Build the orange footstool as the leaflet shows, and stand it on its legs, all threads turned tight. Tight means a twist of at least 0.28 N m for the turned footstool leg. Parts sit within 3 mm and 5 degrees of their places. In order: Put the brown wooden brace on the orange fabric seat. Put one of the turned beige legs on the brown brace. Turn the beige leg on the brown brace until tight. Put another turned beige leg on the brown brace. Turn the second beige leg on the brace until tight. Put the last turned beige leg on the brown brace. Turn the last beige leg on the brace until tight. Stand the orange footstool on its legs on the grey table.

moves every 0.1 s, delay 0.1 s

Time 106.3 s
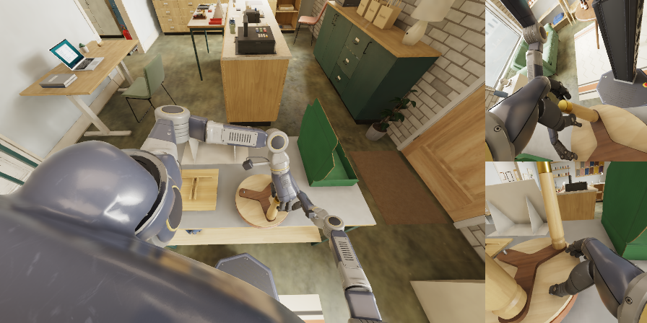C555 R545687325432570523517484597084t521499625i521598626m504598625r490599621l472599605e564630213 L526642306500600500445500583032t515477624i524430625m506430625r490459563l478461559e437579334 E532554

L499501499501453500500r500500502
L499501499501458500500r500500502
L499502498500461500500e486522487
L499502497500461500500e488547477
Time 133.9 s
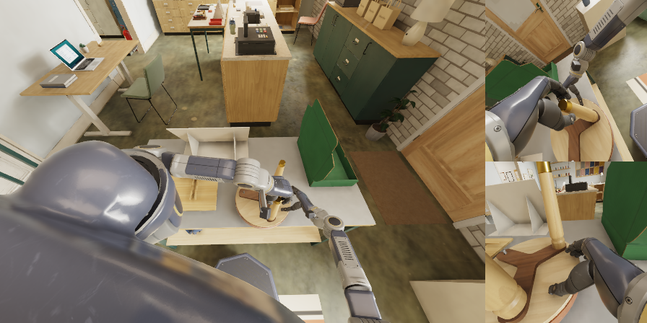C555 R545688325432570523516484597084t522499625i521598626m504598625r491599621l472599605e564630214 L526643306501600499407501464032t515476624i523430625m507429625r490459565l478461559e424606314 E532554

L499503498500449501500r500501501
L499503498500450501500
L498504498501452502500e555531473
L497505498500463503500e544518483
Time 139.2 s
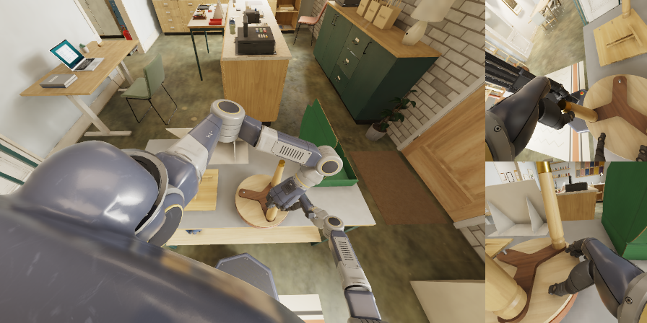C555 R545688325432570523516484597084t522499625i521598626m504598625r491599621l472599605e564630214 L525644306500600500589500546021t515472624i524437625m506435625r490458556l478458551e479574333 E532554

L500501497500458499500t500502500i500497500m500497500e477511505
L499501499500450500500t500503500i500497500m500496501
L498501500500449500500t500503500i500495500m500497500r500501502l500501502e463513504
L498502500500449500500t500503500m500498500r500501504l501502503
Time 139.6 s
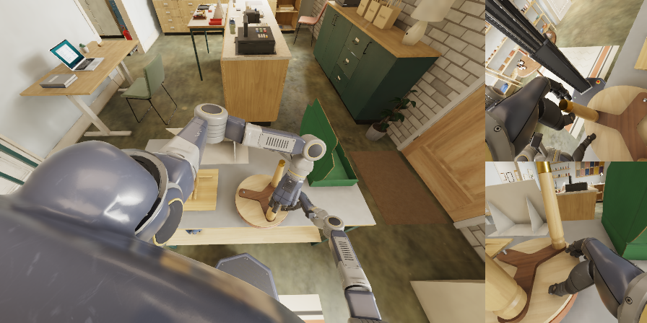C555 R545688325432570523516484597084t522499625i521598626m504598625r491599621l472599605e564630214 L525644306500600500538500593029t515476624i524432625m506431625r490458557l478459552e463579336 E532554

L499501500500448499500t500501500r500503505l501503504e457513498
L499501499500448499500r500501506l501501505
L499501500500449500500m500499500e458510492
L499501500500449500500r500499503l500500503
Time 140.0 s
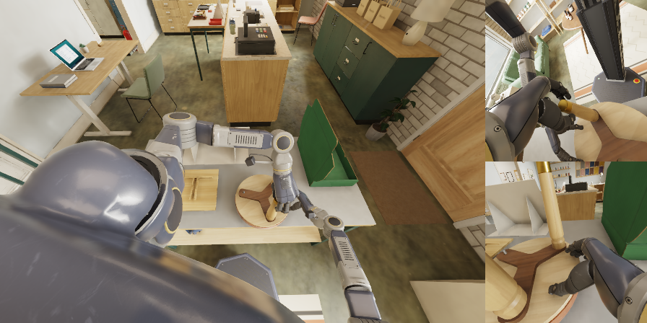C555 R545688325432570523516484597084t522499625i521598626m504598625r491599621l472599605e564630214 L526644306500600500460500592032t515477624i524430625m506430625r490460563l479461557e440585333 E532554

L499501500500450500500r500500502e466503490
L499502499500453500500r500500502l500500501
L499502499500456500500l500500501e480514486
L499501498500458500500e487526482
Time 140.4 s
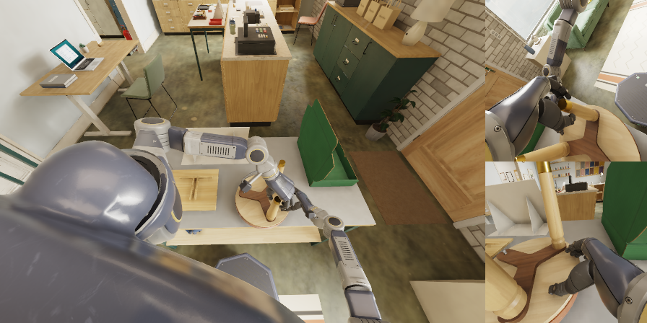C555 R545688325432570523516484597084t522499625i521598626m504598625r491599621l472599605e564630214 L526644306500600500409500542032t515477624i524430625m506429625r490460566l479461559e425587327 E532554

L499501498500458500500
L499502498500458500500
L500503498500456501500
L500503499500452501500
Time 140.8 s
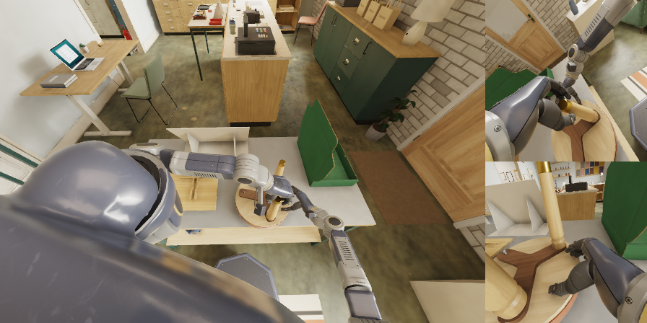C555 R545688325432570523516484597084t522499625i521598626m504598625r491599621l472599605e564630214 L526644306501600499403501477032t515477624i524430625m506429625r490460566l478461560e422603315 E532554

L499503499501450501500
L498503498501449502500
L498503498501451502500
L498504498500455502500e551526474
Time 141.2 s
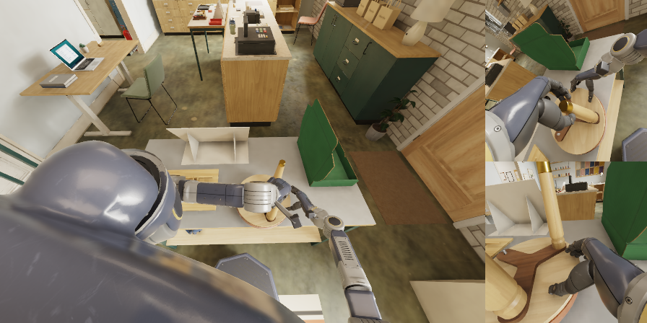C555 R545688325432570523516484597083t522500625i521598626m504598625r491599621l472599605e564630214 L526643307502600500446501416032t515477624i524430625m506429625r490460566l478461560e439623300 E532554

L497505498500469502500
L496505497500487502500
hold
hold
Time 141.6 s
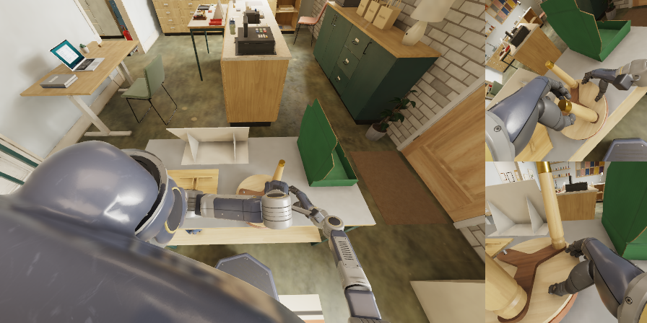C555 R545688325432570523516484597083t522500625i521598626m504598625r491599621l472599605e564630214 L526644306501600499472500404032t515477624i524430625m506429625r490460566l478461560e447627294 E532554

hold
hold
Lt500495500i500505500m500504500
L498502500501501500500
L498502500501502500500i500505500m500504500
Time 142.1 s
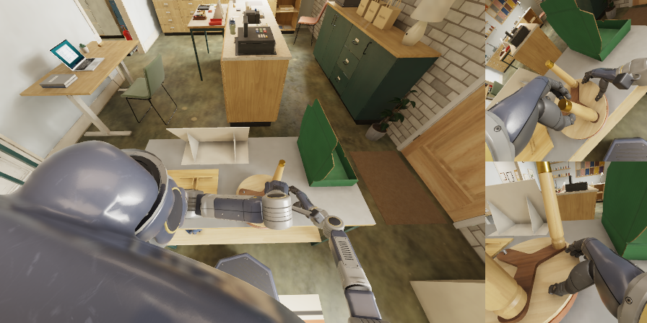C555 R545688325432570523516484597083t522500625i521598626m504598625r491599621l472599605e564630214 L526644306500600500471500404027t515474624i524432625m506431625r490460566l478461560e447627294 E532554

L498503499500503500500t500496500i500504500m500504500
L498503499500506500500t501494498i499503499m500502499
L498502500500512500500t501483495i499508497m500506497r500500497l501500498
L499502500500528500500t502478492i498510496m500509496e476485521
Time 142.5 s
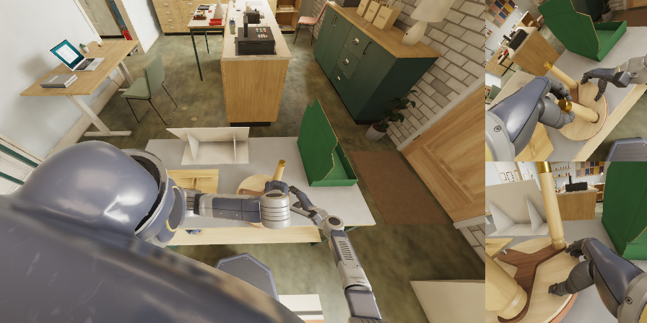C555 R545688325432570523516484597083t522500625i521598626m504598625r491599621l472599605e564630214 L526644306501600500464500407022t516472624i524435625m506434625r490460566l478461560e444626296 E532554

L499502500500544500500t501480493m500508497r500500497l501500497
L498501500500550500500t502477492i499510497m500509497r500500497l501500497
L498501500500551500500t502474490i499511496m500510496r500500497
L499502500500550500500t502472489i498513496m500512495r500500497l500500498e476448543
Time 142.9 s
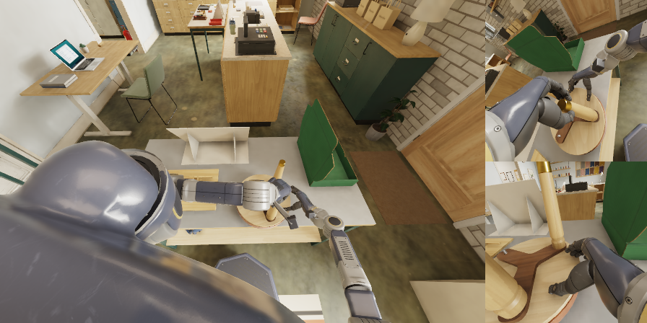C555 R545688325432570523516484597083t522500625i521598626m504598625r491600621l472599605e565630214 L526644306499600500415499448019t516470624i524436625m506435624r490460562l479461556e426611310 E532554

L499502499500548499500t501474490m500511495r500500497l500500498
L499502499500545499500t501476491i498512497m500511496l500500498
L500501500500543499500t501477492i498511497r500499497l500499498e514457534
L501501500500542500500t501479492m500510496
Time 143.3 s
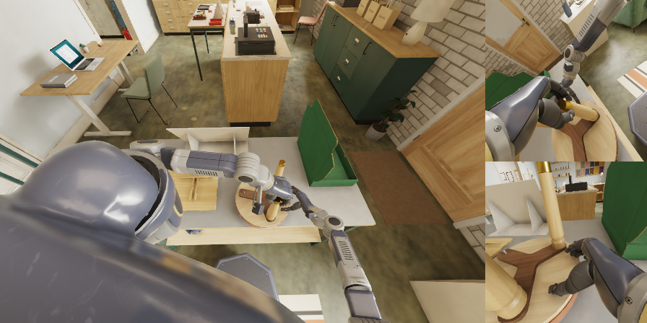C555 R545688325432570523516484597083t522500625i521598626m504598625r491599621l472599605e564630214 L525644306499600500401499517019t516469623i524436625m506435624r490460559l479461553e422590325 E532554

L501501500500543500500t500480494i498510497m500510497l500499499
L501501500500545500500t500481494i498509497m500509497r499499499l500499499
L501501499499548500500t500482494m500508497
L501501499499551500500r500499499l500499499
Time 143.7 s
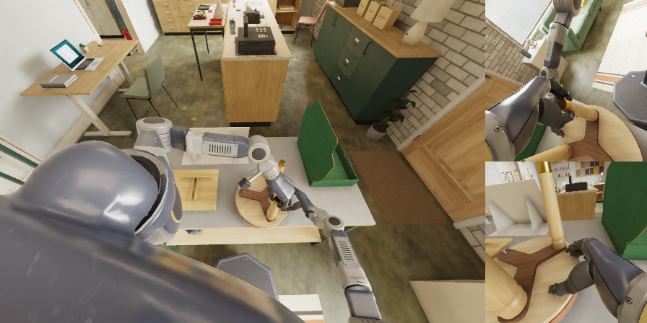C555 R545688325432570523516484597083t522500625i521598626m504598625r491599621l472599605e564630214 L525644306500600501433499574019t516470624i524436625m506435624r490459557l478459552e435585332 E532554

L501501499500553499500t500483494i498508497r500498499e560495512
L501501498500553500500
L501501498500552500500t499482494i499509497e565489505
L501501497500549500500t499480493i499511497m500509497
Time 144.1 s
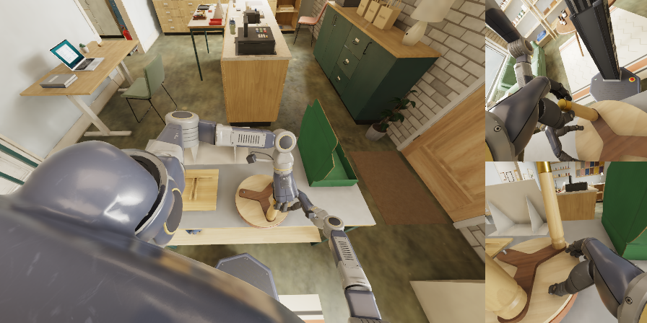C555 R545688325432570523516484597084t522499625i521598626m504598625r491599621l472599605e564630214 L525644307501600500506500600020t517470624i523436625m506435624r490457556l478458551e456581336 E532554

L501500497500531501500t498477492m500510497
L500500498500511501500i498511497
Lt495477492
Lt494479492m500508496
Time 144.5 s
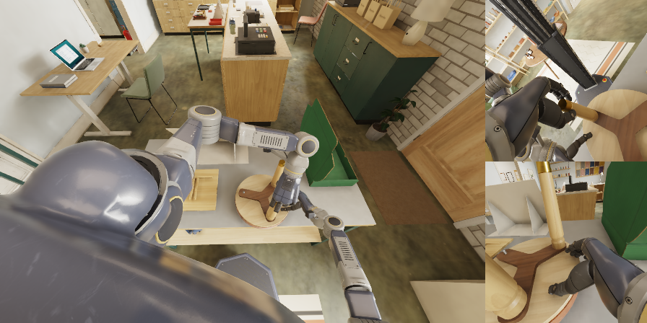C555 R545688325432570523516484597084t522499625i521598626m504598625r491599621l472599605e564630214 L525644306500600500541500591019t520470624i524436625m506436625r490457556l478458551e464580335 E532554

Lt493481493i499510497m500508497
Lt493483494i499509497m500507497
L500501498500501500500t494474489i498513495m500511495
L500501498500502500500t495471488i498514495m500512495
L499501498500503500500t495468486i497516495m500515494
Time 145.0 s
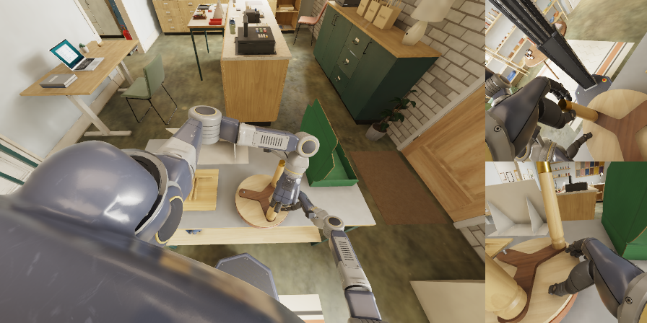C555 R545688325432570523516484597084t522499625i521598626m504598625r491599621l472599605e564630214 L526644306500600500542500591018t519470624i524437625m506436624r490457556l478458551e465580335 E532554

L499501498500505500500t495467486i497517495
L499501498500511500500t494467486
L499501498500521500500t494468486i498515494e528493496
L499501498500530500500t493471488i498514495m500513495
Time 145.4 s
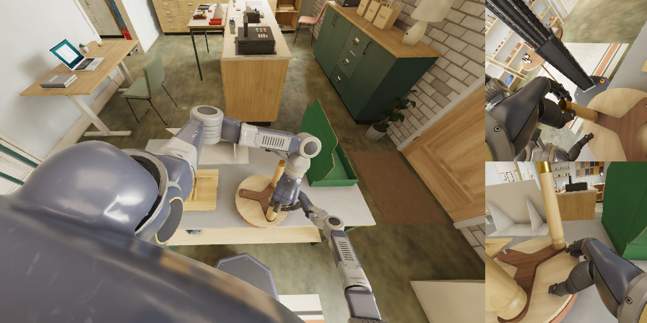C555 R545688325432570523516484597084t522499625i521598626m504598625r491599621l472599605e564630214 L525644306500600500553500585018t519470624i524438625m506436625r490457556l478458551e469578335 E532554

L500501497500535500500t492474489i498510496m500511495
L501501496500537500500t491476491i498507498m499511496e536491491
L501501496500537500500t490478492i499504499e535482492
L501500495500529500500t491481493i500501500m499512495e529480493
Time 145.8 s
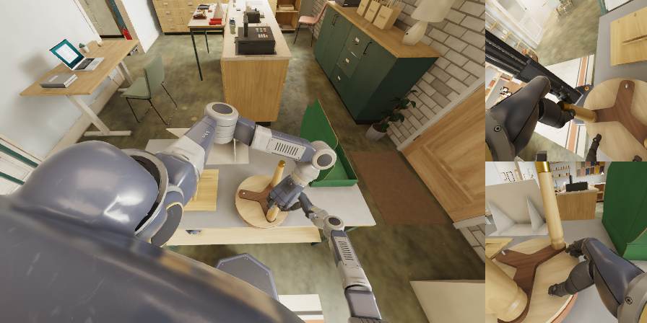C555 R545688325432570522516484597085t522498625i521598626m504598625r492599621l472599605e564630213 L525644307500600500588500548012t519467623i523444623m506435625r490457556l478458551e480573332 E532554

L501500493500514500500t490484493i500499500
Lt489487494i499501499m500511495
Lt490489495m500510496
L500500494499501500500
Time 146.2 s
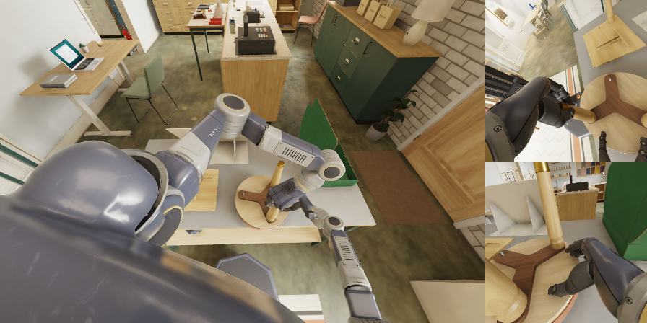C555 R544688325432570522516484597085t522498625i521598626m505598625r492599621l472599605e564630213 L525644307500600501595500531010t519466623i522445623m506436625r490457556l478458551e483570332 E532554

Lt489485494i500502500m500511496
Lt489483493i500503499m500512495
L499500498500500500500
hold
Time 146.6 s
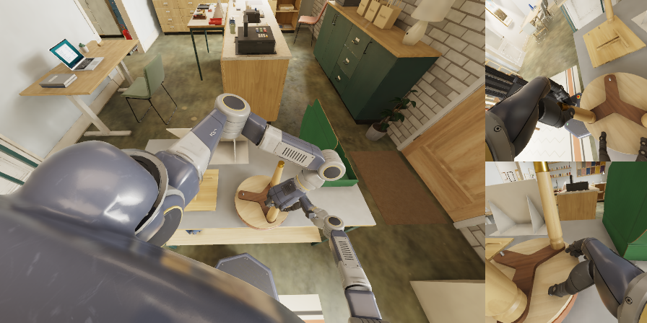C555 R544688325432570522515484598085t522498625i521598626m505598625r492600621l472599605e564630213 L525644307500600501595500531009t518465623i522447622m506436625r490457556l478458551e483570332 E532554

Lt491485493
Lt491485494
Lt495487495m500510496
L501500492499499500500t496494498m500505498
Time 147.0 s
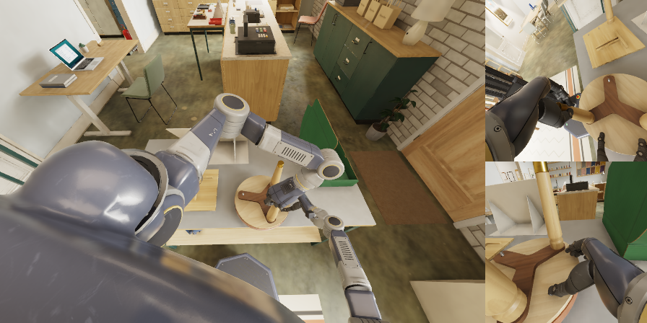C555 R544688325432570522516484598086t522497625i521598626m505598625r492600621l472599605e564630213 L525644308500600501595500531008t515465623i522448621m506436624r490457556l478458551e483570332 E532554

L501500491499497499500t500501500m500499500
L501500491499484499500t499502500i500498500m499498500
L501500493499465499500t498503500i500496501m499497500e487512503
L501501495499453500500t497503500i500495501m500497500e475512506
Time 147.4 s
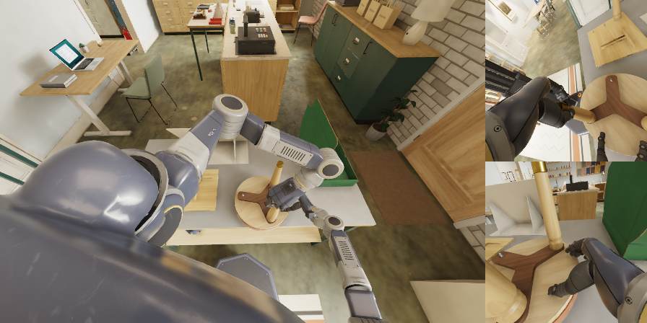C555 R544688325432570522516484598086t522497625i521598626m505598625r492601621l472599605e564630214 L525644306500600500588500548013t518468623i522447622m507433625r490457556l478458551e478572333 E532554

L500501497500448500500t497511500i501486502m500491500r500501502l500501501e469514506
L501501497500447499500t499519501i501475503m500484500r500502506l501502505e462514505
L501501499500448499500t499515501i500474501m500487500r500501504l500501504
L499501500499463500500i500485501m500496500r500503504l500501503e472509500
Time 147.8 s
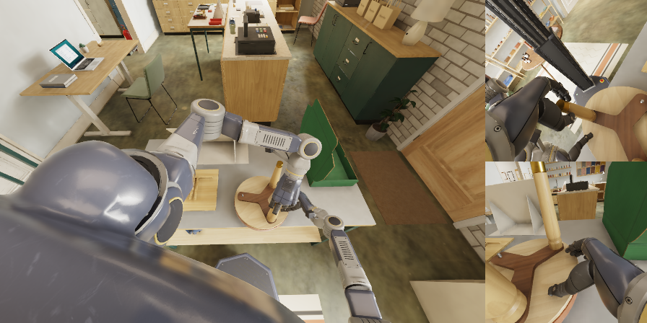C555 R544688325432570522516485598086t522497625i521598626m505598625r492601621l472599605e564630214 L526644306500600501528499596044t515482624i523425625m506420625r490458560l478460554e458577336 E532554

L499500500499485500500t500502500i500498500m500502500r500502504l500500502
L500501499500497500500i501504500
Ll501500502
Lr500500502
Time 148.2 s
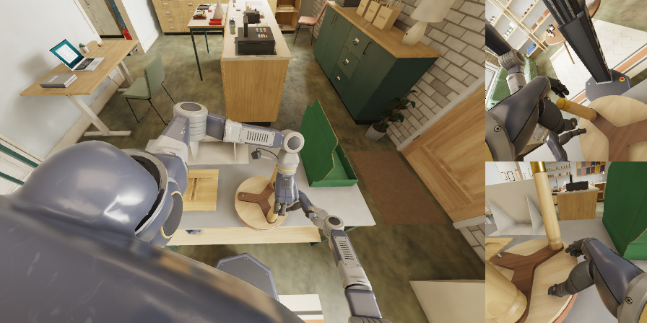C555 R545689325432570522515485598086t522497625i521598626m505598625r492601621l472599605e565630214 L526644306500600500504500600052t515486624i524419625m506419625r490461564l478460557e454578337 E532554

Ll500500502e507514496
Lr500499501l500500502e505529491
Lr500499501e505535487
Le507536484
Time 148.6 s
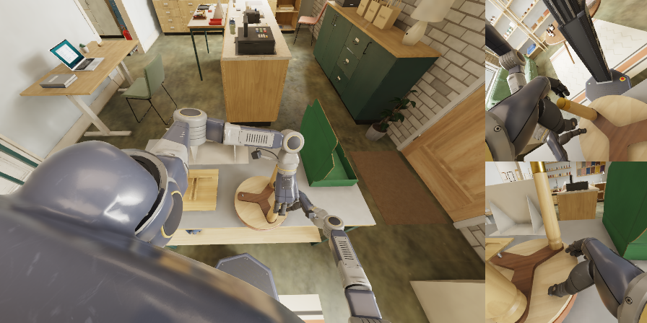C555 R545688325432570522516484598086t522497625i521598626m505598625r492601621l472599605e564630214 L526644306500600500505500600052t515486624i524420625m506419625r490460566l478461559e453588333 E532554

Le510534482
Le513531482
Le515528481
Le516525481
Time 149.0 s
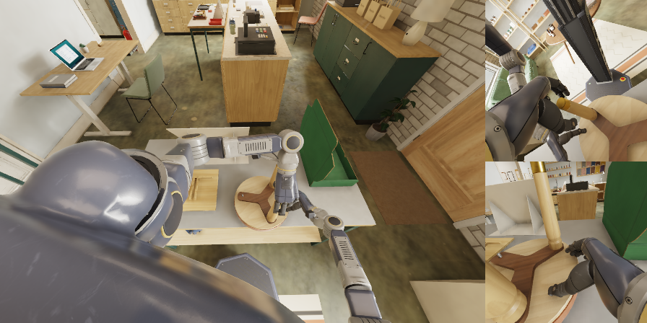C555 R544688325432570522516484598086t522497625i521598626m505598625r492601621l472599605e564630214 L526644306500600499504501600052t515486624i524420625m506419625r490460566l478461559e454604324 E532554

Le518521481
Le519518482
Le515509490
hold
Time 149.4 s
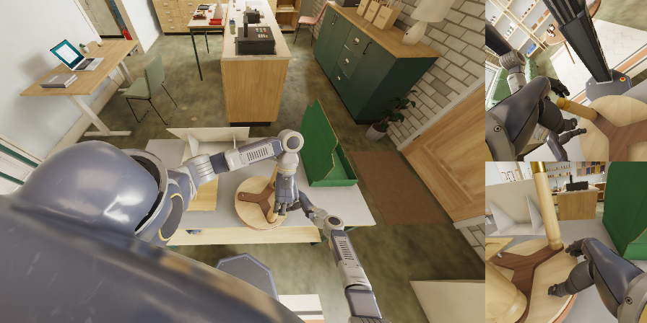C555 R544688325432570522516484598086t522497625i521598626m505598625r492601621l472599605e564630214 L526644306500600499504501600052t515486624i524420625m506419625r490460566l478461559e458614314 E532554

hold
hold
hold
L498490499e507487513
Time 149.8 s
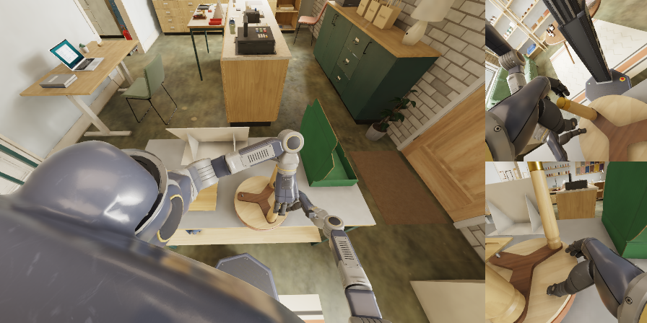C555 R545689325432570522516486598086t525497625i521598626m504598625r487600622l472599605e564630214 L525644306500600500505500600052t515486624i524420625m506419625r490460566l478461559e458614314 E532554

L495479500500499500500e503480520
L483478505500494500500e487480519
L469484512500488500500e470484514
L460493516500484500500e456485510
